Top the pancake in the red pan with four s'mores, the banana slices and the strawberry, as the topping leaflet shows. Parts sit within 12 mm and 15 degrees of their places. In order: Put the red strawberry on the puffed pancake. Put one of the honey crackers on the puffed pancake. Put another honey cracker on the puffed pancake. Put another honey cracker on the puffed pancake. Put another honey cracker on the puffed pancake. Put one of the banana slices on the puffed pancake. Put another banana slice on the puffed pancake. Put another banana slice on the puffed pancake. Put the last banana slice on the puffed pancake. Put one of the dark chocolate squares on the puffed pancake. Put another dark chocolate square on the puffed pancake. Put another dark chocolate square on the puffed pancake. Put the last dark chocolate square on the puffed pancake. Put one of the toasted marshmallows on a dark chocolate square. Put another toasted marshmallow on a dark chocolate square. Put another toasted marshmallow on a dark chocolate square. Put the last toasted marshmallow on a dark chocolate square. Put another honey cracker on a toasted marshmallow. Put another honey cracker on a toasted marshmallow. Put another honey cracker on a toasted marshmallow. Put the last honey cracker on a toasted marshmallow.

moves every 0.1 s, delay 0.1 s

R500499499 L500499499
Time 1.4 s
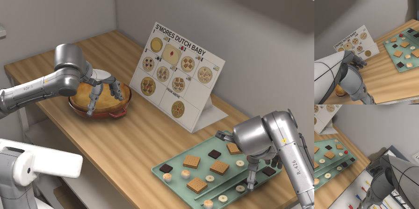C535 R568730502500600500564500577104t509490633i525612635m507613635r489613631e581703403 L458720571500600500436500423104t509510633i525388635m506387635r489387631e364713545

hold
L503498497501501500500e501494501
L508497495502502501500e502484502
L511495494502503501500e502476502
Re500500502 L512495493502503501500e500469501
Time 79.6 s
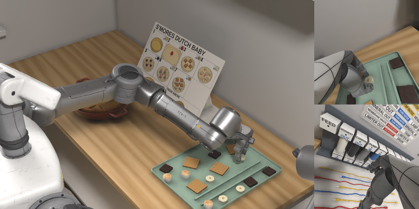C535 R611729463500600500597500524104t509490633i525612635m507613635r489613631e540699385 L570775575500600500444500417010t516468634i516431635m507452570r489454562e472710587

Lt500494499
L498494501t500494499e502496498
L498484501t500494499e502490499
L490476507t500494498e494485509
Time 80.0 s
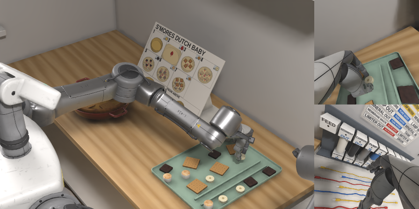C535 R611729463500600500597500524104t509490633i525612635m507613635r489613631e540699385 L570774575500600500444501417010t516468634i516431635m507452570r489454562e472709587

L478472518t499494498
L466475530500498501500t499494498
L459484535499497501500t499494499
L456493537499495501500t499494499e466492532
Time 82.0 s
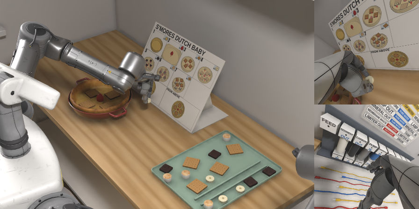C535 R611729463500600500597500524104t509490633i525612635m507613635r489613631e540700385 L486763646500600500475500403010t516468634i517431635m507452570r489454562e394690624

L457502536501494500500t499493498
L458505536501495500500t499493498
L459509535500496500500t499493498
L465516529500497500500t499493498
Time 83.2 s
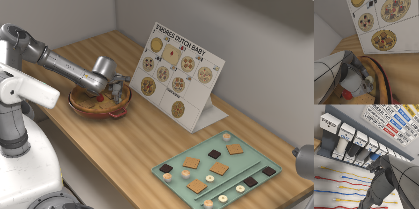C535 R611729463500600500597500524104t509490633i525612635m507613635r489613631e540699385 L458780669500600500485500401010t516468634i517431635m507452570r489454562e375691622

L500499499
Lt500501500i500499500
Lt500501500i500499500
Lt499505500i500495500m500500501
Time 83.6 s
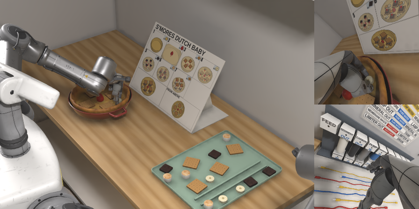C535 R611729463500600500597500524104t509490633i525612635m507613635r489613631e540699385 L458780669500600500485500401013t515470635i517429635m507452570r489454562e375691622

Lt499506500m500499503r500502504
Lm500500506r500502507
Lt500501500m500501507r500502507
Lr500501505
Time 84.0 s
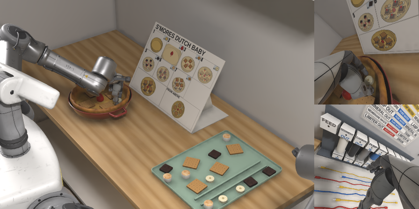C535 R611729463500600500597500524104t509490633i525612635m507613635r489613631e540699385 L458780669500600500485500401021t514475635i517424635m507452575r489456567e375691622

Lm500501504
hold
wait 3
L500499498
hold
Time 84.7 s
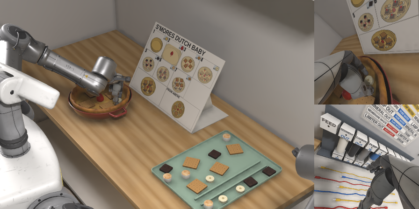C535 R611729463500600500597500524104t509490633i525612635m507613635r489613631e540699385 L458780669500600500485500401020t514475635i517424635m507453580r489457571e375691622

hold
hold
L500489499
L501478498
L506467491
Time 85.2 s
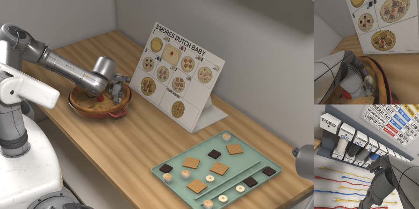C535 R611729463500600500597500524104t509490633i525612635m507613635r489613631e540699385 L459779669500600500485500401020t514475635i517424635m507453580r489457571e375691622

L513461481
L523468470500501500500
L531479463500503500500
L534490459500504500500e527504505
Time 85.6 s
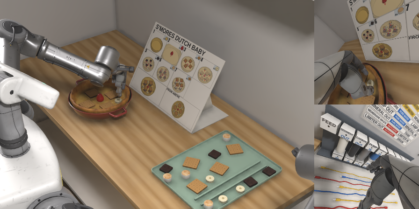C535 R610729463500600500597500524104t509490633i525612635m507613635r489613631e540699385 L464765662500600500484501401020t514475635i517424635m507453580r489457571e375686621

L535495457499504500500e531505505
L535498456499505500500e533509505
L535499457500505501500e537510504
L534499457500505500500
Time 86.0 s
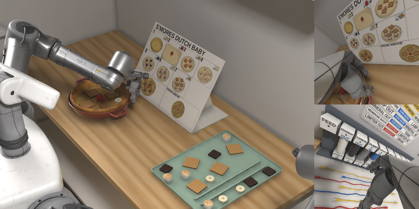C535 R611729463500600500597500524104t509490633i525612635m507613635r489613631e541700385 L480763645500600500478500402020t514475635i517424635m507453580r489457571e386689623

L534499457500505500500
L534499457500505500500
L534500457499505500500e544509497
L535499457499505500500e545507495
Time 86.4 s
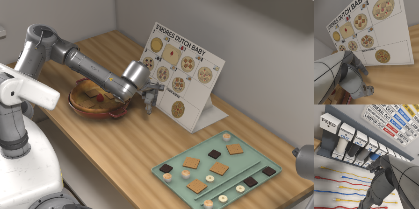C535 R611729463500600500597500524104t509490633i525612635m507613635r489613631e540700385 L495763627500600501471501404020t514475635i517424635m507453580r489457571e402693624

L534499458500505500500e546508492
L534499458500505500500e547509489
L534499458500505500500e545509488
L534499457500505499500e545507485
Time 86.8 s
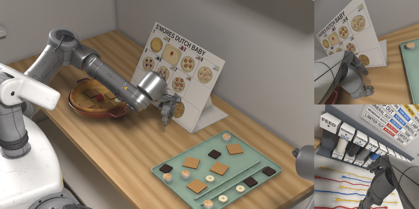C535 R611729463500600500597500524104t509490633i525612635m507613635r489613631e540700385 L510763609500600500464500407020t514475635i517424635m507453580r489457571e420696622

L534500457500505499500
L534499457500505500500
L534498458500505500500
L534499458499505500500e543506476
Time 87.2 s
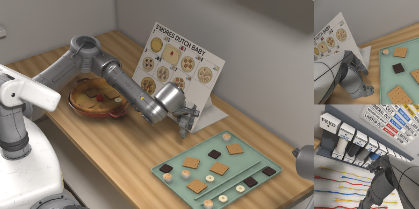C535 R611729463500600500597500524104t509490633i525612635m507613635r489613631e540700385 L526762591500600501458500409020t514475635i517424635m507453580r489457571e439699615

L533499458499505499500e541505474
L533499458500505499500e540503471
L533501458500505499500e539506468
L534500458500505499500e536504466
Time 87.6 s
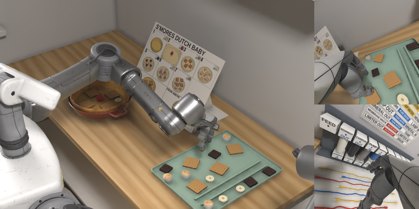C535 R611729463500600500597500524104t509490633i525612635m507613635r489613631e540700385 L541763573499600500451500413020t514475635i517424635m507453580r489457571e457700603

L533502458500505499500
L533506459500504499500
L532511461
L526518467500501499500e524514463
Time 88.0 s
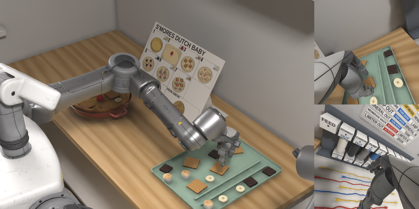C535 R611729463500600500597500524104t509490633i525612635m507613635r489613631e540700385 L556764555499600500445500416020t514475635i517424635m507453580r489457571e472703588

L519522475e518515469
L510521487500501498500e509514482
L503517496
L499509501
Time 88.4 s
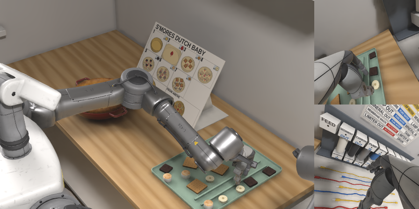C535 R611729463500600500597500524104t509490633i525612635m507613635r489613631e540699385 L566773543499600500444500417020t514475635i517424635m507453580r489457571e480708576

hold
hold
hold
hold
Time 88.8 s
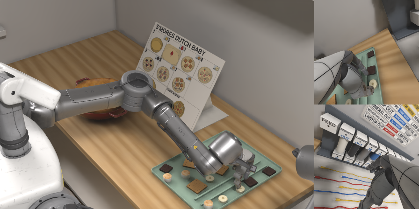C535 R611729463500600500597500524104t509490633i525612635m507613635r489613631e540699385 L566775543500600500444500417020t514475635i517424635m507453580r489457571e480710575

hold
L498499502
hold
L498499501
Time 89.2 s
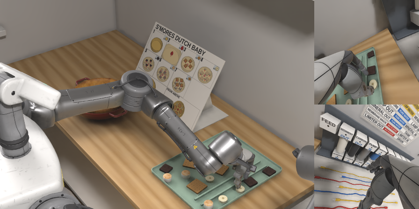C535 R611729463500600500597500524104t509490633i525612635m507613635r489613631e540699385 L566775544500600500444500417020t514475635i517424635m507453580r489457571e480710576

hold
hold
L498505500
L498511500
L498515501
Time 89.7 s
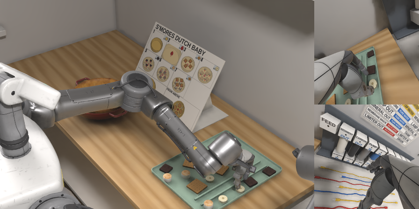C535 R611729463500600500597500524104t509490633i525612635m507613635r489613631e540699385 L566777544500600500444500417020t514475635i517424635m507453580r489457571e480710576

L498516501
L498512500
L498506500
L498502500
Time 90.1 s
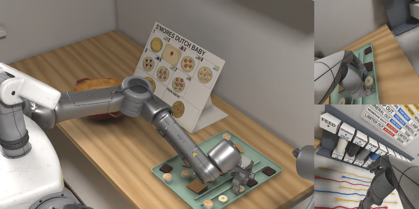C535 R611729463500600500597500524104t509490633i525612635m507613635r489613631e540699385 L566783544500600500444500417020t514475635i517424635m507453580r489457571e480714575

hold
hold
Lt501495500i500503500
Lt501494500i500505500
Lt501494500
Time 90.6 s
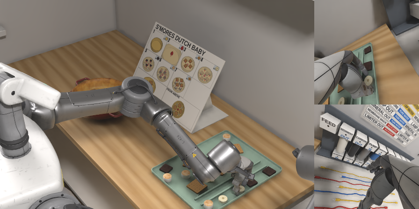C535 R611729463500600500597500524104t509490633i525612635m507613635r489613631e540699385 L566783544500600500444500417017t515472635i517425635m507453580r489457571e480715575

Lt501495500i500505500
Lt500498499i500502499
Lt500494498i500506498m500500498r500500499
Lt501493498i501507498m500500496r500500497
L499498500t501493498
L499495500t500493499m500500497r500500497
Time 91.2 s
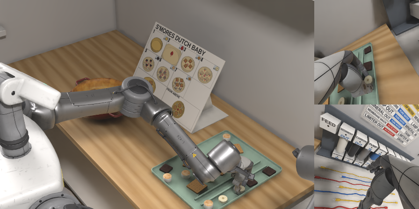C535 R611729463500600500597500524104t509490633i525612635m507613635r489613631e540699385 L566783544500600500444500417011t515469634i517429635m507453577r489457569e480715575

L498492500t500494499m500500497r500500497
L498490501t500494499m500500497r500500497
L498487501t500494498i500506499m500500497r500500497
L499486500
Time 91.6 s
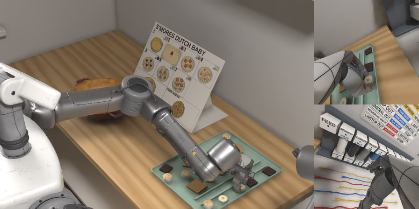C535 R611729463500600500597500524104t509490633i525612635m507613635r489613631e540699385 L566781544500600500444500417010t516468634i517429635m507453574r489457565e479714575

L499486500t500494499m500499498r500499498e503491498
L499489500t500494499m500499498
hold
Lt500494498i501507498r500498499
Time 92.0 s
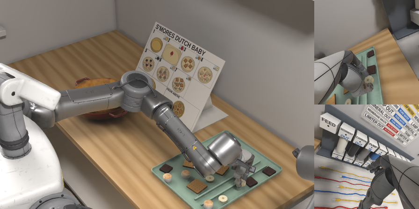C535 R611729463500600500597500524104t509490633i525612635m507613635r489613631e540700385 L566776544500600500444500417010t516467634i516430635m507452571r489456563e480710576

L498498501t500494498
Lt500494499
Lt500493499i501506499
L499494500t500493499
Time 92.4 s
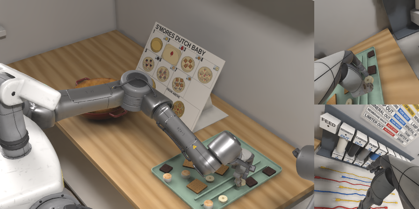C535 R611729463500600500597500524104t509490633i525612635m507613635r489613631e540700385 L566775544500600500444500417010t516467634i516431635m507452570r489454562e480710576

L498484501t500493498
L491475508t499494498
L478471519t499494498
L467476530499499501500t499494498e479484534
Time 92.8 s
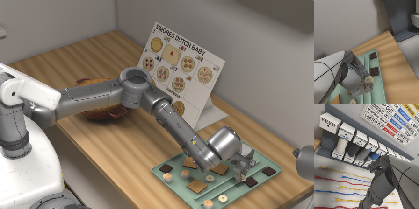C535 R611729463499600500597500524104t509490633i525612635m507613635r489613631e540700385 L565770545500600500444501417009t516466634i517430635m507452570r489454562e479707578

L460485537499498501500t499494498e472488539
L458493539500497501500t499494499e468493538
L457498539500496501500t499494499e466497536
L457499539500496501500t499494499e465497534
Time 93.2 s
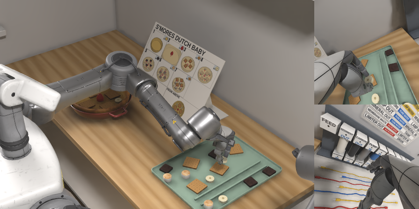C535 R611729463499600500597500524104t509490633i525612635m507613635r489613631e540700385 L549763559501600500446500416009t516467634i517430635m507452570r489454562e466702595

L456501539500496501500t499494498e463499533
L457500539500495501500t499494498e462498530
L457500540500495501500t499494498e459496527
L457500540500496501500t499494499
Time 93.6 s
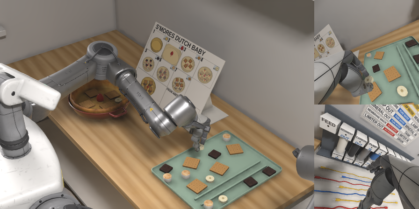C535 R611729463499600500597500524104t509490633i525612635m507613635r489613631e540700385 L531762575501600500451500413009t516467634i517430635m507452570r489454562e449700609

L457500539500496501500t499494499i501507498
L457500539500496501500t499494499
L457500539500495501500t499494498e452492518
L458500539500495501500t499493498i501506499e453490514
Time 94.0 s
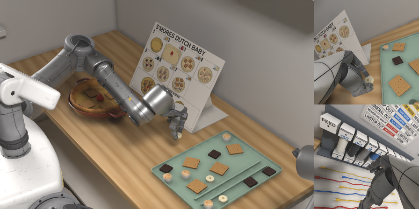C535 R611729463499600500597500524104t509490633i525612635m507613635r489613631e540700385 L513762591501600500457500410009t516467634i517431635m507452570r489454562e429698619

L458500538500496501500t499493498e452491511
L458499538500496501500t499494499e450491509
L457500538500496500500t498494498e450490505
L458499539500495500500t498494498e452488502
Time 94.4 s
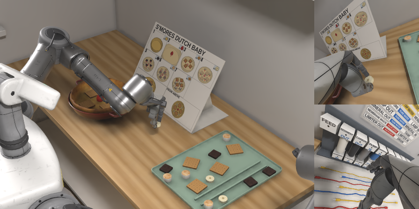C535 R611729463500600500597500524104t509490633i525612635m507613635r489613631e540700385 L496762607500600500463500407009t516467634i517431635m507452570r489454562e407694624

L458499538500495501500t498494498
L459499538500496501500t498494498
L458500538500496500500t498494499
L458499538500496500500t498494499
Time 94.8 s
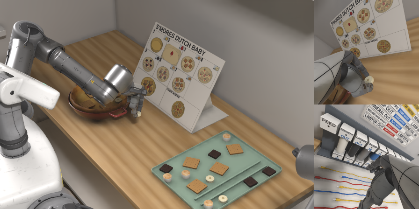C535 R611729463500600500597500524104t509490633i525612635m507613635r489613631e540700385 L478763624500600500469499405009t516467634i517431635m507452570r489454562e386688623

L458499538501496500500t498494499
L458499538501495500500t498493498
L458499537500495500500t498493498
L458499538500496500500t498493498
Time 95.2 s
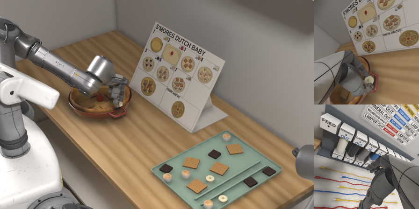C535 R611729463500600500597500524104t509490633i525612635m507613635r489613631e540700385 L460763640500600500475500403009t516467634i517431635m507452570r489454562e368682618

L458499537500496500500t498494498
L458500537500496500500t498494498
L459501538501496500500t498494498
L459504537501496500500t498494499
